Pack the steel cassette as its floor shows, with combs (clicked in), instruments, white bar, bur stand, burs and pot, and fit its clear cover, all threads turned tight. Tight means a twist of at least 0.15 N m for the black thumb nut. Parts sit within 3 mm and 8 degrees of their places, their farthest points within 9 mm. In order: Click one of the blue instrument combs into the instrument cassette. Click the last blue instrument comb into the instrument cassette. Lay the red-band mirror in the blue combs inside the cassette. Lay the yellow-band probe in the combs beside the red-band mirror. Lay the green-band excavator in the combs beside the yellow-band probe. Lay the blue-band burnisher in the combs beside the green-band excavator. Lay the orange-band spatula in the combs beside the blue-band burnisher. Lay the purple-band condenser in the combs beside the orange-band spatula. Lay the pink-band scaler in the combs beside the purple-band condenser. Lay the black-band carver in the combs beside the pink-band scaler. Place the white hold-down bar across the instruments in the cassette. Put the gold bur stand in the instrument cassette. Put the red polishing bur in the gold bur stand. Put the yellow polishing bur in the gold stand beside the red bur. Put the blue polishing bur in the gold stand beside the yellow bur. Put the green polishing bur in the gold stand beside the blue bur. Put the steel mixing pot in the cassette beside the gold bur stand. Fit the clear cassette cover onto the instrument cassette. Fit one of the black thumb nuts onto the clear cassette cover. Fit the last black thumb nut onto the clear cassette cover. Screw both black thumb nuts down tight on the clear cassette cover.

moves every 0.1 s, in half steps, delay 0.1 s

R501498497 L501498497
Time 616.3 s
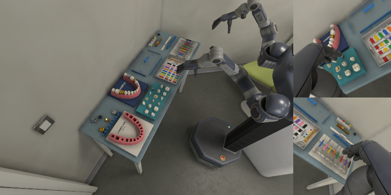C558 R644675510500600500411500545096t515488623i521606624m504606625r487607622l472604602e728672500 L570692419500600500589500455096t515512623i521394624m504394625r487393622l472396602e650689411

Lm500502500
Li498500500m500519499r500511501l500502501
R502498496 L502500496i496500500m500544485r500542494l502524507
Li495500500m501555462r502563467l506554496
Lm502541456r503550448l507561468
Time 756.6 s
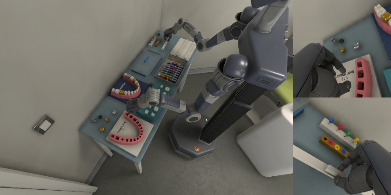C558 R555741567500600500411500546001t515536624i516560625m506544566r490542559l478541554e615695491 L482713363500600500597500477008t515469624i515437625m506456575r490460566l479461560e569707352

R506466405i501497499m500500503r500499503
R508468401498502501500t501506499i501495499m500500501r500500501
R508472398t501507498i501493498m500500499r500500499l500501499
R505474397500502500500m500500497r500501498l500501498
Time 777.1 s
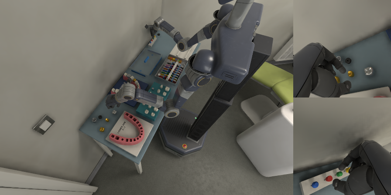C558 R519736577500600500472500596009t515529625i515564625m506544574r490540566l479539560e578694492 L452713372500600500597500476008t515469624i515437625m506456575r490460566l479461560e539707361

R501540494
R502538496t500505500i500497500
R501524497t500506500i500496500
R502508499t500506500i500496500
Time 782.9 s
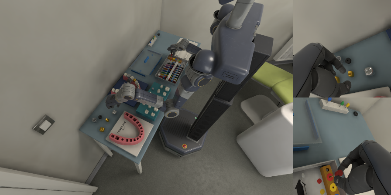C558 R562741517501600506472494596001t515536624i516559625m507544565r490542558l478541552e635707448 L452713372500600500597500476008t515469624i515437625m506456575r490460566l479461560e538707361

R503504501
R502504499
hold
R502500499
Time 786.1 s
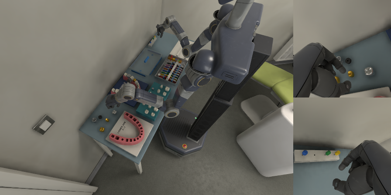C558 R535730573500600501453500588009t515530625i515565625m507544574r490540566l479539559e588703484 L452713372500600500597500476008t515469624i515437625m506456575r490460566l479461560e538707361

R463520581500492500500
R470524566501494502500
R480522542501496502500
R492516520
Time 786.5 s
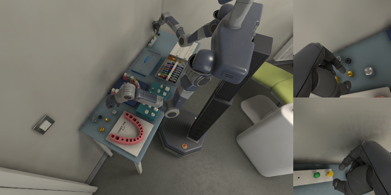C558 R528734590500600499449501586009t515530625i515565625m507544574r490540566l479539559e580691500 L452713372500600500597500476008t515469624i515437625m506456575r490460566l479461560e539707361

R498510504
hold
R501500497500500500500
hold
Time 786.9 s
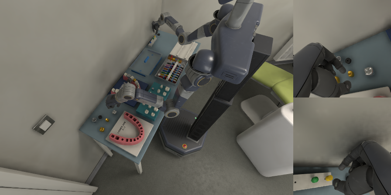C558 R527736592500600500448500586009t515530625i515565625m507544574r490540566l479539559e579688503 L452713372500600500597500476008t515469624i515437625m506456575r490460566l479461560e539707361

hold
R503518498
R502534496
R502540496501500502500
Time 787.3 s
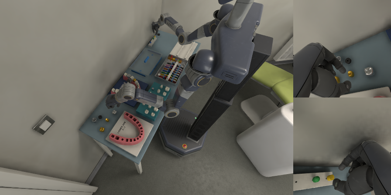C558 R527739592500600499448501586009t515530625i515565625m507544574r490540566l479539559e580688503 L452713372500600500597500476008t515469624i515437625m506456575r490460566l479461560e539707361

R502536496t500505500i500496500
R502524496i500495500
R502508499t500505500i500495500
Rt500502499i500497499
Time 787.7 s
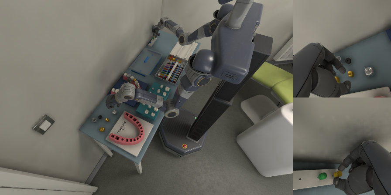C558 R527745591500600500448500586004t515534625i515561626m507544574r490540566l479539559e580689502 L452713372500600500597500476008t515469624i515437625m506456575r490460566l479461560e539707361

Rt501507498i501493498m500500498r500500498l500500499
Rm500500497r500500497l500500497
R501496497t500504499i500497499m500500497
R501486497m500500497r500500497l501500498
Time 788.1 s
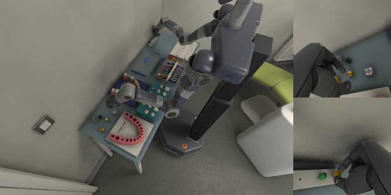C558 R527745591500600500448500586000t515536624i516558625m507544572r490540564l478539557e580689502 L452713372500600500597500476008t515469624i515437625m506456575r490460566l479461560e539707361

R502476499m500500497r500500497l501501498
R502470499r500501498
R502470499
R503480498
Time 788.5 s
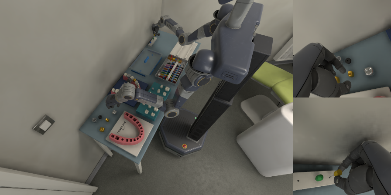C558 R527740591500600500448500586001t515536624i516559625m507544568r490541561l479540555e580689502 L452713372500600500597500476008t515469624i515437625m506456575r490460566l479461560e539707361

hold
R502498499
hold
R502496499
R502488499
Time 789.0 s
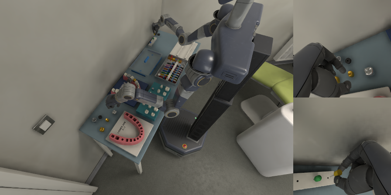C558 R527739591500600500448500586001t515536624i516559625m507544568r490541561l479540555e580689502 L452713372500600500597500476008t515469624i515437625m506456575r490460566l479461560e539707361

R502478496500498500500i500496499r500500499
R509468484500492500500t500504499
R518462469500486500500m500500499
R530468448500476500500i501495499r500501499l500500499
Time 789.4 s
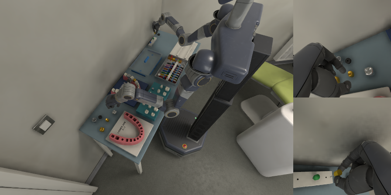C558 R528734589500600500445500583001t515536624i516559625m507544568r490541561l479540555e580690501 L452713372500600500597500476008t515469624i515437625m506456575r490460566l479461560e539707361

R540480427498464501500t501505499m500500499
R549490411498456501500t501506498i501494498m500500498r500501498l500500499
R554496405498452501500t501507498i501494498l500500499
R557500401498450501500m500500498r499501498l500501499
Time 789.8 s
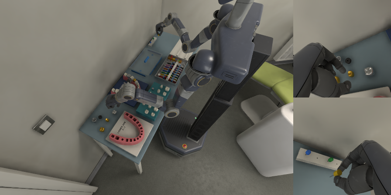C558 R536730573499600500424499565000t515536624i516558625m507544567r490542559l479540554e587699492 L452713372500600500597500476008t515469624i515437625m506456575r490460566l479461560e539707361

R555500400498450501500i501494498l500501499
R554498401498450501500
R554498401498450501500
R555500400497450502500
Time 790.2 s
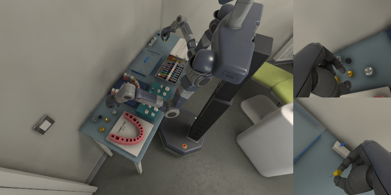C558 R548729551498600500406498533000t515536624i516558625m507544565r490543558l478541553e598707481 L452713372500600500597500476008t515469624i515437625m506456575r490460566l479461560e538707361

R557500401497450502500
R555500403498450501500
R553502404498452501500
R547510413498458501500
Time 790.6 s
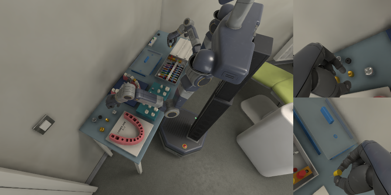C558 R560729530497600499400497496000t515536624i516558625m507544565r490543558l478541553e606710471 L452713372500600500597500476008t515469624i515437625m506456575r490460566l479461560e538707361

R539522430498464501500
R527538455498476501500
R516546474498488501500
R507540488
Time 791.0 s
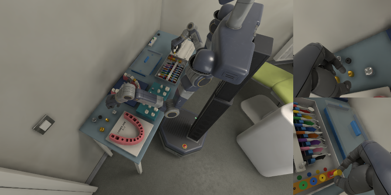C558 R567735517496600498404496474000t515536624i516558625m507544565r490543558l478541553e612711461 L452713372500600500597500476008t515469624i515437625m506456575r490460566l479461560e538707361

R503526498500498500500
R503514501
hold
hold
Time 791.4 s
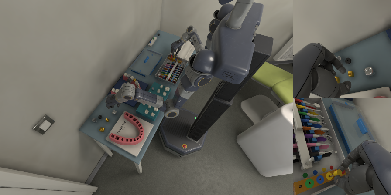C558 R567740516496600498404496472000t515536624i516558625m507544565r490543558l478541553e613711459 L452713372500600500597500476008t515469624i515437625m506456575r490460566l479461560e538707361

R502498499
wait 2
R500500500
R499500498
R499500498
R499500498
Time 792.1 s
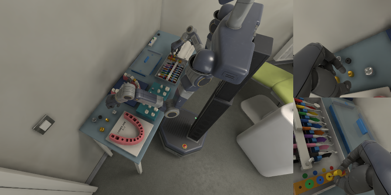C558 R567740516496600498404496472000t515536624i516558625m507544565r490543558l478541553e614711459 L452713372500600500597500476008t515469624i515437625m506456575r490460566l479461560e538707361

hold
R502500499
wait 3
R504502499
hold
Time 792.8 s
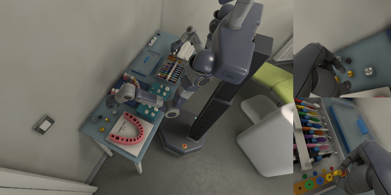C558 R567741516496600498404496472000t515536624i516558625m507544565r490543558l478541553e614711458 L452713372500600500597500476008t515469624i515437625m506456575r490460566l479461560e538707361

R502502499
R500502500
R500504500
hold
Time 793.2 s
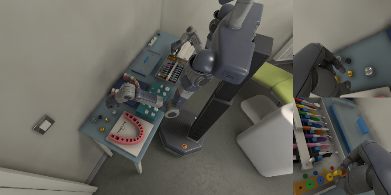C558 R567741516496600498404496472000t515536624i516558625m507544565r490543558l478541553e614711458 L452713372500600500597500476008t515469624i515437625m506456575r490460566l479461560e538707361

R500502500
R502504499
R502504499
hold
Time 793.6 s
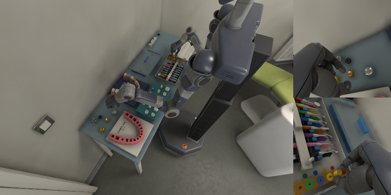C558 R566742516496600498404496472000t515536624i516558625m507544565r490543558l478541553e614711458 L452713372500600500597500476008t515469624i515437625m506456575r490460566l479461560e538707361

R502500499
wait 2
R503506501
R503514501t500505499i500495499
R503512498t500502500i500498500
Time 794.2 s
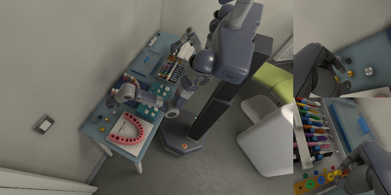C558 R566743516496600498404496472000t515536624i516558625m507544565r490543558l478541553e614711458 L452713372500600500597500476008t515469624i515437625m506456575r490460566l479461560e538707361

R503508498t500499500i500501500
Rt500498500i500502500
Rt500497499i500503499
Rt500497500i500503500
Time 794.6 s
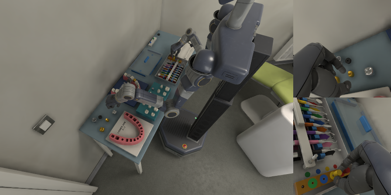C558 R567745516496600498404496472002t515535624i516560625m507544565r490543558l478541553e614711457 L452713372500600500597500476008t515469624i515437625m506456575r490460566l479461560e538707361

Rt500496500m500500502r500500502l500500501
Ri499502500m500501504r500500503l500500503
Rm499500504r500498505l501498505
R500490500t500499500m499501504r500498504l501498504
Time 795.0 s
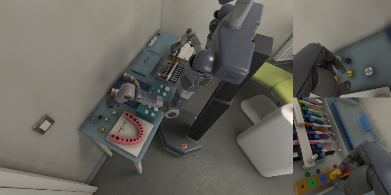C558 R567745516496600498404496472008t515531624i516563625m507544567r490542560l478541554e614711457 L452713372500600500597500476008t515469624i515437625m506456575r490460566l479461560e538707361

R500480500i500501500m499500502r500500502l500500502
R496470505500502500500m500500502r500500502l500500502
R488462515500504500500m500500502r500500502
R472460531499508498500t500499500m500500502
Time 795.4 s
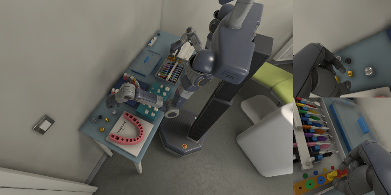C558 R566740517496600498404496473009t515530624i515564625m506545571r490541564l478540558e613711460 L452713372500600500597500476008t515469624i515437625m506456575r490460566l479461560e538707361

R456462546499514498500m500500502l501499501
R444470560500518500500r500499501
R435478568500518500500
R432482570501520497500m500499501
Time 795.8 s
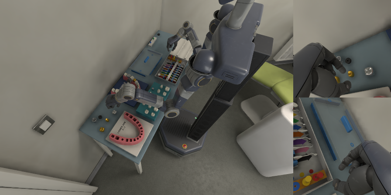C558 R557733526497600498402497482010t515529624i515565625m506544573r490541565l479539560e607711469 L452713372500600500597500476008t515469624i515437625m506456575r490460566l479461560e538707361

R433484572502520499500
R433488572502520499500
R433492572502522499500m500500501
R430496571503522501500
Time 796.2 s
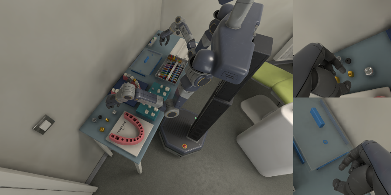C558 R541730542499600498400499497010t515529624i515565625m506543574r490540566l479539560e597706482 L452713372500600500597500476008t515469624i515437625m506456575r490460566l479461560e538707361

R430502571503520501500
R433508572502520499500
R436512570502520499500
R445518559503518501500
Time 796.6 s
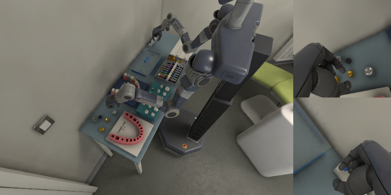C558 R526731558499600498401500513010t515529624i515565625m506543574r490540566l479539560e588698494 L452713372500600500597500476008t515469624i515437625m506456575r490460566l479461560e538707361

R458520545503514501500
R473518528503510501500
R487514513
R498508504
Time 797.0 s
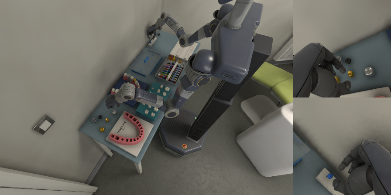C558 R516735569500600499403500523010t515529624i515565625m506544574r490540566l479539560e581691501 L452713372500600500597500476008t515469624i515437625m506456575r490460566l479461560e539707361

hold
hold
hold
R502514496
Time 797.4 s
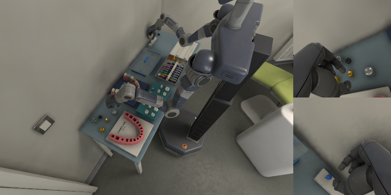C558 R515736569500600500403500524010t515529624i515565625m506544574r490540566l479539560e581691501 L452713372500600500597500476008t515469624i515437625m506456575r490460566l479461560e539707361

R501530494502500499500
R500540493
R501538494t500503500i500497500
R502526496t500504500i500496500
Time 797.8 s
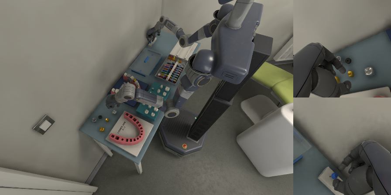C558 R515743568500600500403500523010t515529624i515564625m506544574r490540566l479539560e582691500 L452713372500600500597500476008t515469624i515437625m506456575r490460566l479461560e539707361

R502512499t500504500i500496500
Rt500504500i500496500
Rt500503500i500496500
Ri500497499m500500499
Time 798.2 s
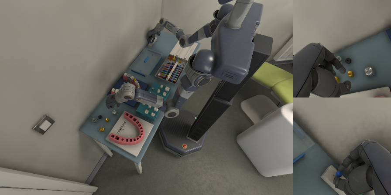C558 R515745568500600500403500524003t515534624i516560625m506544574r490540566l479539560e582692500 L452713372500600500597500476008t515469624i515437625m506456575r490460566l479461560e539707361

Rt500506498i501494498m500500497r500500497l500500498
Rt501506498l501500497
R503496498t501507498i501494499m500500497r500500497
R503484498i501494498m500500497r500500497l501501497
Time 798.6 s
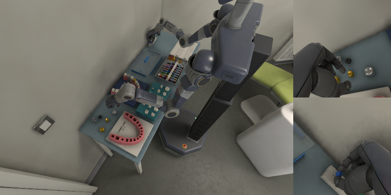C558 R515745568500600500403500524001t515535624i516558625m506544572r490540563l479539558e582692500 L452713372500600500597500476008t515469624i515437625m506456575r490460566l479461560e539707361

R502474499m500500497r500500497
R502470499m500500497r500500497l500500498
R502472499m500500497r500501497l500500498
R502482499
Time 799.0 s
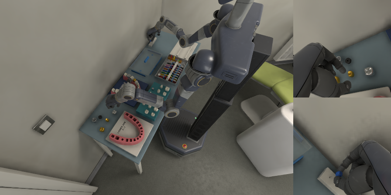C558 R515740568500600500403500524001t515535624i516558625m506544568r490540560l479539555e582692500 L452713372500600500597500476008t515469624i515437625m506456575r490460566l479461560e539707361

Rm500500497l500501498
hold
Rr500501499l500501499
R503498498
R507494493
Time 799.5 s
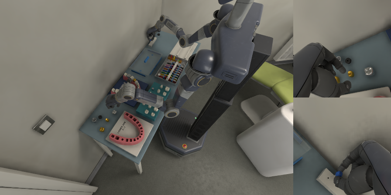C558 R515739568500600500403500524001t515535624i516558625m507544565r490541558l478540553e582692500 L452713372500600500597500476008t515469624i515437625m506456575r490460566l479461560e539707361

R516488484500498500500
R532482469500492500500
R550480452500486500500
R566480436500484500500
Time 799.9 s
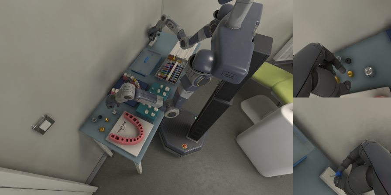C558 R518737565500600500402500521001t515535624i516558625m507544565r490542558l478541552e584695497 L452713372500600500597500476008t515469624i515437625m506456575r490460566l479461560e539707361

R575482425500482500500
R578484423497480499500
R578486423497478499500
R578488423499478498500
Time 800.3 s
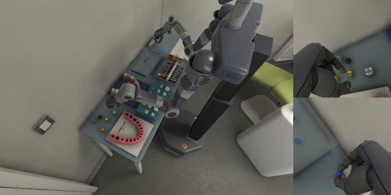C558 R534733550500600501400500508001t515535624i516558625m507544565r490542558l478541552e594704486 L452713372500600500597500476008t515469624i515437625m506456575r490460566l479461560e538707361

R580490422499478498500
R579490420497478499500
R580490422497480499500
R580492422497480499500
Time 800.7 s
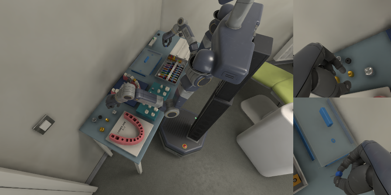C558 R550730533500600501400500491001t515535624i516558625m507544565r490542558l478541552e603709474 L452713372500600500597500476008t515469624i515437625m506456575r490460566l479461560e538707361

R577498424497480499500
R568508432500482500500
R555522446500484500500
R537536465497490499500
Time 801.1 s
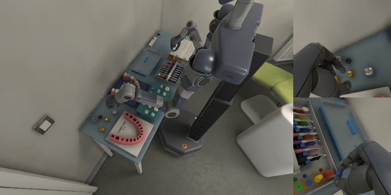C558 R566730517500600501403500478001t515535624i516558625m507544565r490542558l478541552e612711461 L452713372500600500597500476008t515469624i515437625m506456575r490460566l479461560e538707361

R519544482497496499500
R510538493
R504526499
R503514501
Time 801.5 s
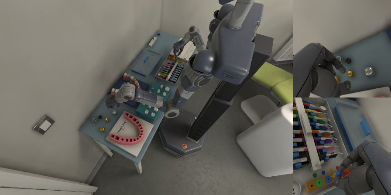C558 R572738511500600500404500473001t515535624i516558625m507544565r490542558l478541552e616711454 L452713372500600500597500476008t515469624i515437625m506456575r490460566l479461560e538707361

hold
hold
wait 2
R501500502
R502502503
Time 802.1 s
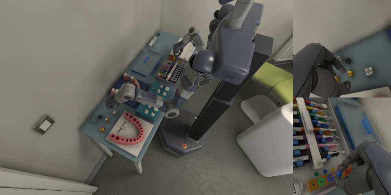C558 R572740512500600500404500473001t515535624i516558625m507544565r490542558l478541552e616711453 L452713372500600500597500476008t515469624i515437625m506456575r490460566l479461560e538707361

R502502503
R504500502
hold
hold
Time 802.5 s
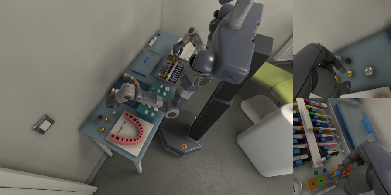C558 R572741512500600500404500473001t515535624i516558625m507544565r490542558l478541552e616711454 L452713372500600500597500476008t515469624i515437625m506456575r490460566l479461560e538707361

Rt502507498i500495499r500501499
hold
R502500499
hold
